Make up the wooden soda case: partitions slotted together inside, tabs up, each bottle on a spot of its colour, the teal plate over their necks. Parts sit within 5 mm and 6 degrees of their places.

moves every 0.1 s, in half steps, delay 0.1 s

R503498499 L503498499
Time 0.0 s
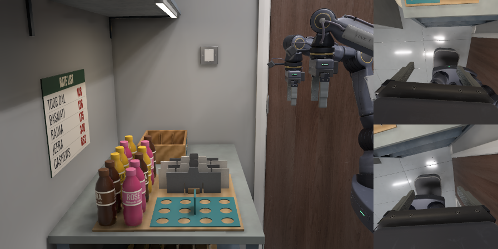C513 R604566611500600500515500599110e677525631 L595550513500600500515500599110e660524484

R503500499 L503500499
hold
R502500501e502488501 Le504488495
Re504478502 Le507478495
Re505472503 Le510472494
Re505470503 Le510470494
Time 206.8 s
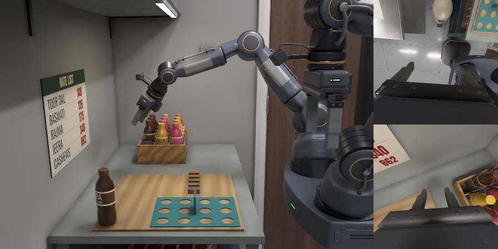C513 R448579583445582517529500596045e555508577 L561550415500600500505500600110e638502425

R492496380500472500500
R492496380500472500500
R493496383500472500500
R491496382498474499500
R492496380498472499500e476518472
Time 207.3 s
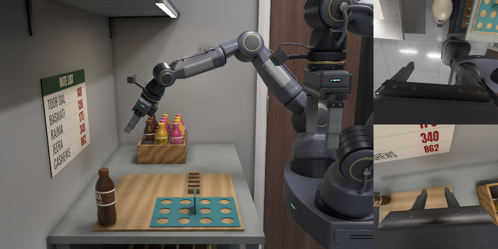C513 R445579552443582503505500600045e551510569 L561550415500600500505500600110e638502425

R490496384499472502500e474522472
R491494382499472502500e474524467
R492496380500472500500
R493494383500474500500
R493496383499474502500
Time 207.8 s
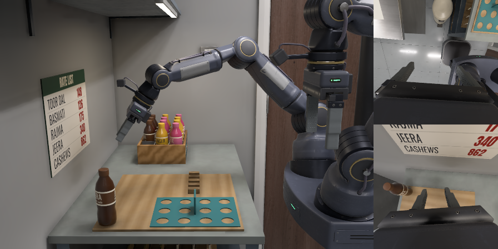C513 R442578521444582489481500598045e544516559 L561550415500600500505500600110e638502425

R492496385499474502500
R492496385500476500500
R493498387500480500500
R495506406499486502500
R496518427
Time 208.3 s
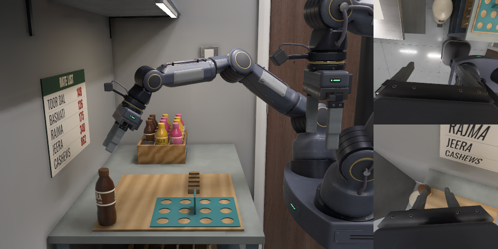C513 R439578492448582478461500592045e537527544 L561550415500600500505500600110e638502425

R498526459
R500530482
R500520496
hold
hold
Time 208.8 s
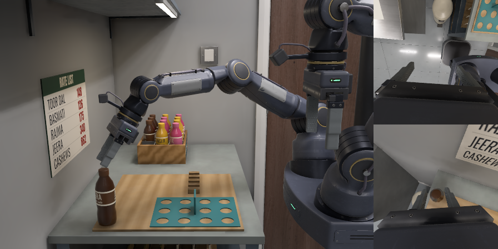C513 R438584483447582477460500592045e535532539 L561550415500600500505500600110e638502425

R504496502500498500500
hold
hold
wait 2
R502498505
hold
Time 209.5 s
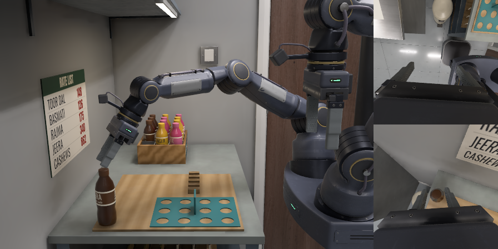C513 R438584483448582477459500591045e535532539 L561550415500600500505500600110e638502425

R502498505
hold
hold
R502518501
R502536501
R503544504
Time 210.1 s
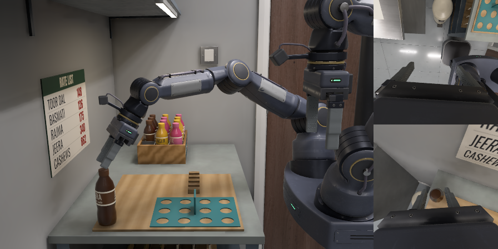C513 R438587484448582477459500591045e535532539 L561550415500600500505500600110e638502425

R503534504
R503520504
hold
R502498501
R502496501500502500478
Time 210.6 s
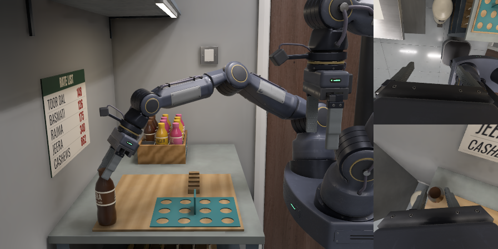C513 R438593484448582477459500591045e534533540 L561550415500600500505500600110e638502425

hold
hold
hold
hold
hold
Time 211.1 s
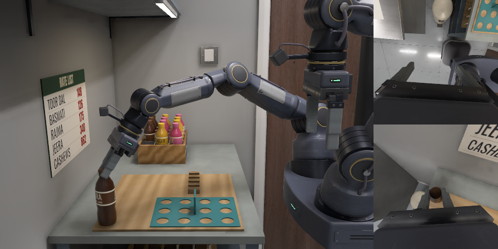C513 R438592484448582477460500592028e534533539 L561550415500600500505500600110e638502425

hold
R504498502500500500495
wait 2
R500478504498500499490
R500458509
R496446522499500502500
R492448539
R483458570499504502500
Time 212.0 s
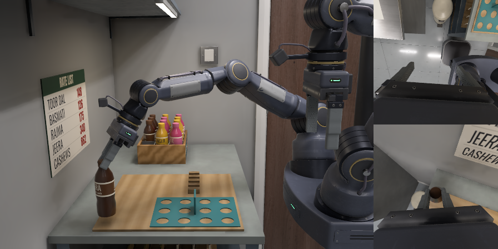C513 R437584488448582477460500592027e535531542 L561550415500600500505500600110e638502425

R478468594500508500500
R476478613500514500500
R478480618500518500500
R482480618499522502500
R486478618499522502500
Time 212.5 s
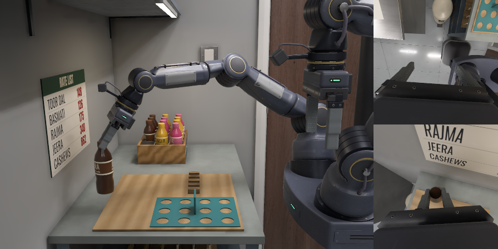C513 R431578515445582484472500596027e536526555 L561550415500600500505500600110e638502425

R491478618500522500500e508486553
R495480620500524500500
R498480622500524500500
R502480619500522500500
R506478619500524500500
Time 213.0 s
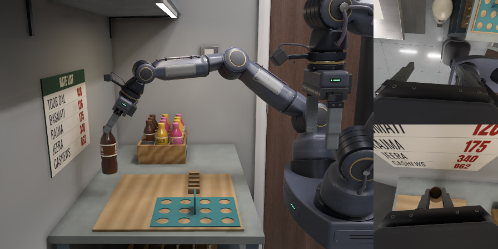C513 R430574545443582495491500600027e539522567 L561550415500600500505500600110e638502425

R511478619500524500500
R516478617500524500500
R520480617502522501500
R525480617502522501500
R528480616500522500500
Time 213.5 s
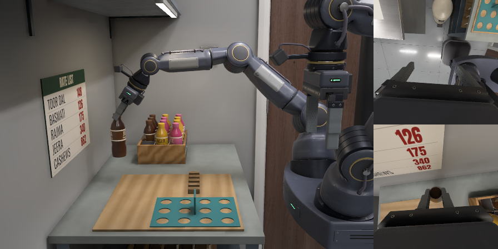C513 R434569575443582507512500599027e545517577 L561550415500600500505500600110e638502425

R532478616500524500500
R535480615500524500500
R539478611500522500500
R544480611500522500500
R547480608502520501500
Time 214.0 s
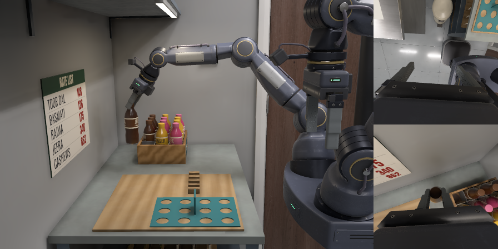C513 R443565604446582518532500595027e553513586 L561550415500600500505500600110e638502425

R545482603502516501500
R543490590500510500500
R537504570
R524518541
R514524522
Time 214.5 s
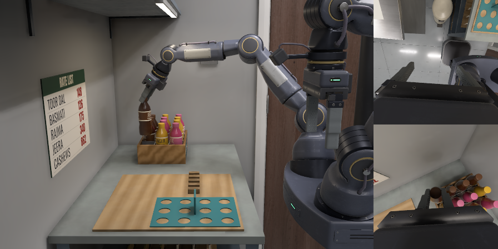C513 R452565625448582522539500592027e559511593 L561550415500600500505500600110e638502425

R506520505
Re503502508
hold
hold
R503512499
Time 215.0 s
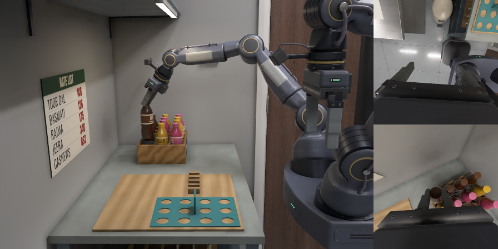C513 R453568626448582522539500592027e560512595 L561550415500600500505500600110e638502425

R502528496
R504542497
R503546499
R502554501
R503562499
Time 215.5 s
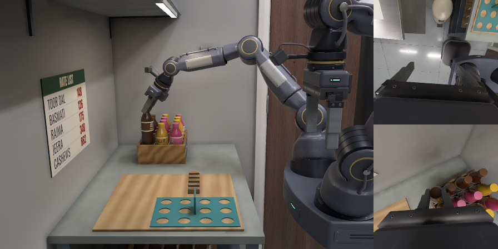C513 R453579626448582523539500592027e558513596 L561550415500600500505500600110e638502425

R503560499
R503554499
R503538499
R503528499500500500518
R503512499
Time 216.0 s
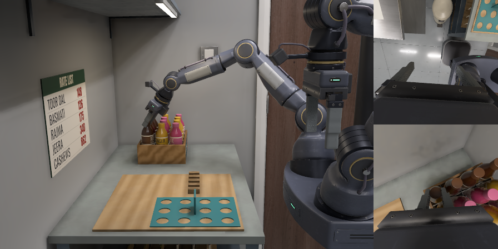C513 R453592625448582523539500592027e556516596 L561550415500600500505500600110e638502425

hold
hold
hold
R503500499
hold
hold
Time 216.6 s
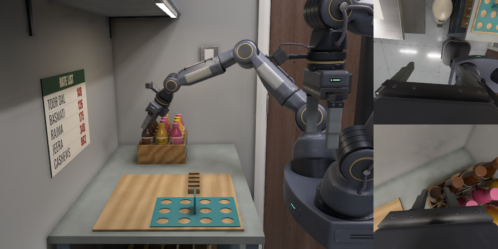C513 R453592625448582522539500592045e556516596 L561550415500600500505500600110e638502425

hold
hold
hold
R501498498
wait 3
R504474497
R504450493
R508438479
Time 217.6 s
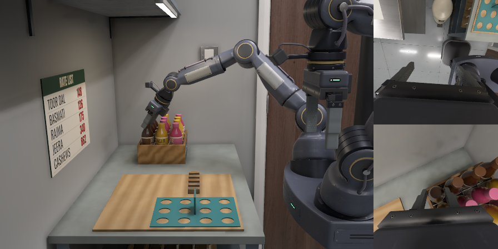C513 R453588625448582522539500592045e557515596 L561550415500600500505500600110e638502425

R516452463500502500485
R527476440499508497500
R536498417499514497500
R542514400498522495500
R545518395496530494500
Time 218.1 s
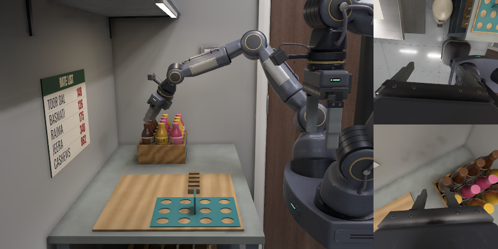C513 R460583608451583526548500588032e561506585 L561550415500600500505500600110e638502425

R546518393496534494500e500478436
R548520390495536493500e499484435
R548520392495536493500e494490435
R548520394494536495500e492494434
R547522391494536495500e492498436
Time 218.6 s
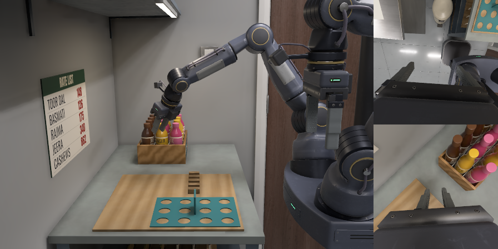C513 R471588580466587536572500569030e560502568 L561550415500600500505500600110e638502425

R547522391494538495500e489502437
R548522390494538495500
R549520391493536496500
R549520391493536496500
R548518392493536496500
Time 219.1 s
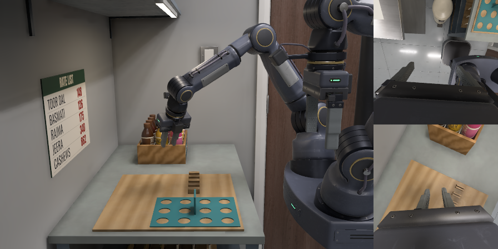C513 R483594552481590540591500543030e558503552 L561550415500600500505500600110e638502425

R546520393493536496500
R548522390490536497500
R547520391492534498500
R548520390492534498500
R548520388492532498500
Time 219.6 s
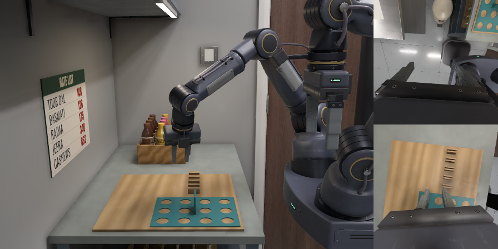C513 R494599523495593537599500513030e556508536 L561550415500600500505500600110e638502425

R546522393494528499500
R541528408496518500500
R534534427497510501500
R520536459497504501500
R510534480
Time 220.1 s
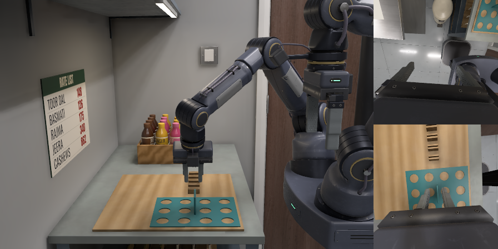C513 R502607502501594535600500497030e557514523 L561550415500600500505500600110e638502425

R503522495
R503508499
hold
hold
hold
hold
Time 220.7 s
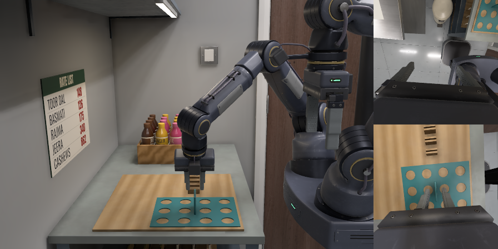C513 R503610501501594534600500498030e556515522 L561550415500600500505500600110e638502425

R500498504
hold
hold
hold
R504520502
R504540502e484518497
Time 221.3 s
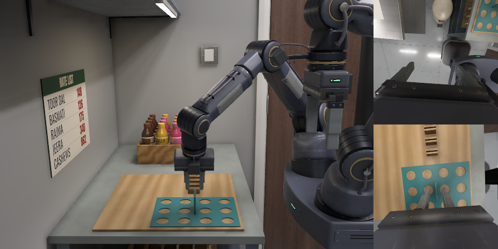C513 R502611501501594534600500498030e556516522 L561550415500600500505500600110e638502425

R504548502e483522494
R501540503
R501524503
hold
hold
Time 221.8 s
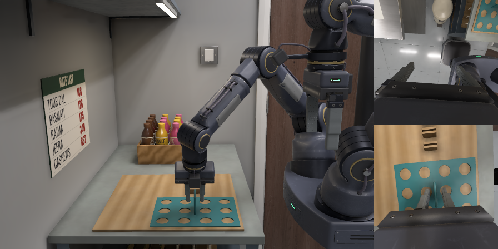C513 R503620501501594534600500498030e553520521 L561550415500600500505500600110e638502425

R502498501500500500470
hold
hold
hold
hold
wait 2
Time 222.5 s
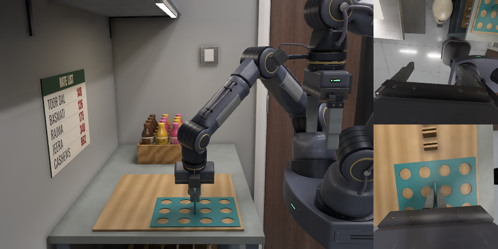C513 R503620501501594534600500498006e553520520 L561550415500600500505500600110e638502425

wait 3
R503478504
R501456507
R497442519
R493442537500498500500
R487444567500494500500
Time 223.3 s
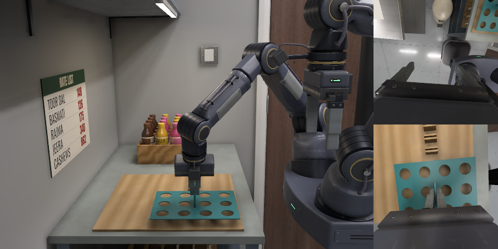C513 R502612503501594534600500498006e555514525 L561550415500600500505500600110e638502425

R482448591500486500500
R477448605500478500500
R477450607500470500500
R477450609500466500500
R478450607500464500500
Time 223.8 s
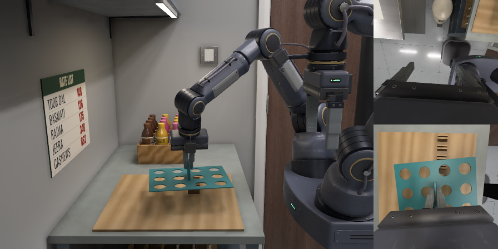C513 R497599527494594533599500516006e560504543 L561550415500600500505500600110e638502425

R477450607502462501500
R477450607502462501500
R478450607500462500500
R477450605500462500500
R477452605500462500500
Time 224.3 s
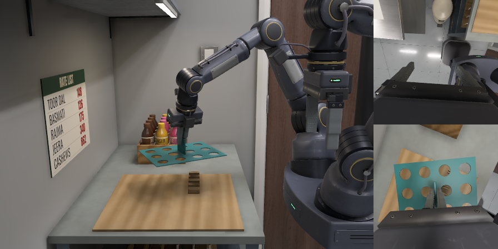C513 R491586554484594530588500548006e568497563 L561550415500600500505500600110e638502425

R477452605502462501500
R477452607502462501500
R477456607500462500500
R477466611500462500500
R476478613500460500500
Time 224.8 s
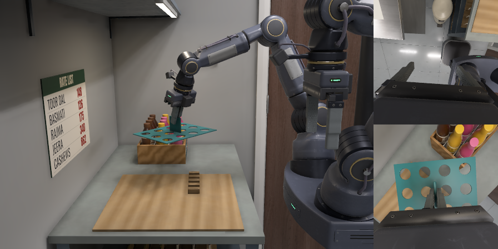C513 R484575581475594523567500574006e574497577 L561550415500600500505500600110e638502425

R476486613502458501500
R475492615502458501500
R476494613501460503500
R476494613500460500500
R476492613500458500500
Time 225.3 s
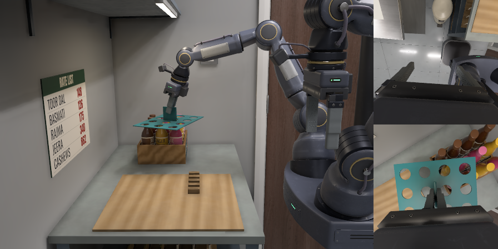C513 R478573610468594512537500593006e571502590 L561550415500600500505500600110e638502425

R476492613502458501500
R477494611501464503500
R478494607502472501500
R480502595502482501500
R484510579502490501500
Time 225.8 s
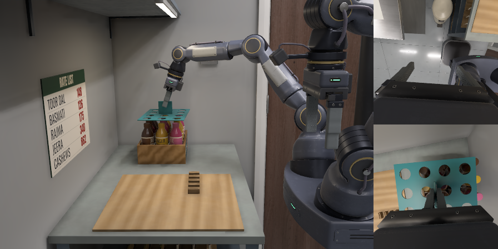C513 R472572639466594502507500600006e560517603 L561550415500600500505500600110e638502425

R490522548
R497528525502498501500
R500518509
R502504501500500500500
hold
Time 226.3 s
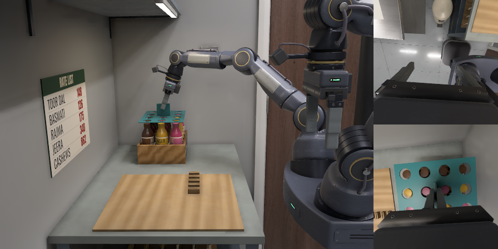C513 R470577648465594502503500600006e557524607 L561550415500600500505500600110e638502425

R501498498
hold
R503498499
R503498499
R504506497
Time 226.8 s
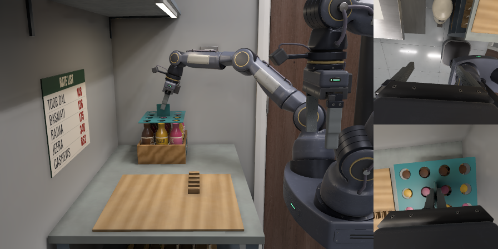C513 R469577648466594501504500600006e557524607 L561550415500600500505500600110e638502425

R503516495
R502520496
R501520498
R503522499
R503522499
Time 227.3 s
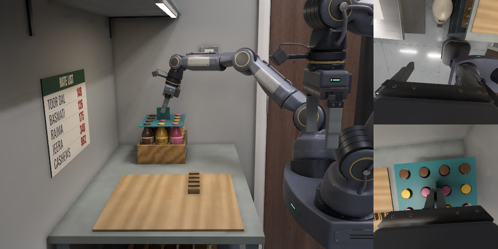C513 R469583648466594501504500600006e557524607 L561550415500600500505500600110e638502425

R503518499
R501516498
R501510498
R503502499
hold
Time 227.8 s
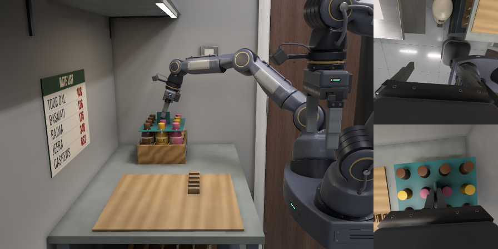C513 R469586647466594501504500600006e557524607 L561550415500600500505500600110e638502425

hold
R503500499500500500524
hold
hold
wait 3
R503494499
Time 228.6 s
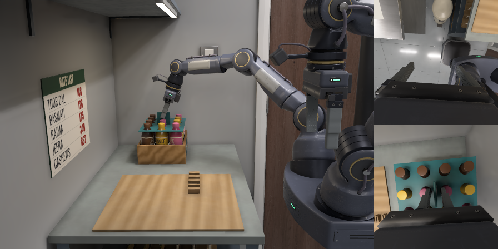C513 R469587647466594501504500600030e557524607 L561550415500600500505500600110e638502425

R503474499
R503448499
R504422497
R512414493500500500540
R529422481500500500540
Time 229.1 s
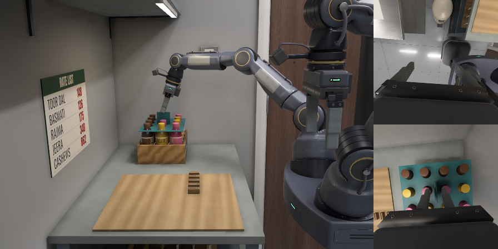C513 R470576647465594501504500600030e557522606 L561550415500600500505500600110e638502425

R551436469500500500540
R572458453500500500540
R586472447500500500540
R588482443500500500528
R579484448
